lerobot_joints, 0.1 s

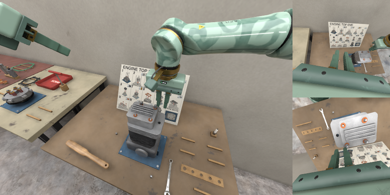R joints 125 21 -103 100 -99 99 -116, 466 -58 287, 0 0 -100, 34 94 0, 15. L joints 109 64 -56 117 -114 99 -8, 495 233 467, 58 -41 -71, -57 -82 0, 15. Torso joints 265. Base. Head 0 41. Camera 181 0 567, 75 0 -66, 0 -100 0
{"right_j1.pos": 125.1, "right_j2.pos": 21.1, "right_j3.pos": -103.2, "right_j4.pos": 100.1, "right_j5.pos": -98.9, "right_j6.pos": 99.3, "right_j7.pos": -115.7, "right_grip.pos": 13, "left_j1.pos": 109.3, "left_j2.pos": 63.9, "left_j3.pos": -56.3, "left_j4.pos": 117.0, "left_j5.pos": -113.9, "left_j6.pos": 99.2, "left_j7.pos": -8.0, "left_grip.pos": 14, "t1.pos": 265.0, "forward.pos": 0.0, "left.pos": 0.0, "turn_left.pos": 0.0, "pan.pos": 0.1, "tilt.pos": 41.4}

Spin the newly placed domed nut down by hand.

{"right_j1.pos": 125.2, "right_j2.pos": 21.0, "right_j3.pos": -102.5, "right_j4.pos": 102.3, "right_j5.pos": -98.9, "right_j6.pos": 99.1, "right_j7.pos": -113.3, "right_grip.pos": 14, "left_j1.pos": 109.2, "left_j2.pos": 64.3, "left_j3.pos": -56.1, "left_j4.pos": 117.2, "left_j5.pos": -113.6, "left_j6.pos": 99.2, "left_j7.pos": -8.1, "left_grip.pos": 14, "t1.pos": 265.0, "forward.pos": 0.2, "left.pos": -0.1, "turn_left.pos": 0.0, "pan.pos": 0.1, "tilt.pos": 41.4}
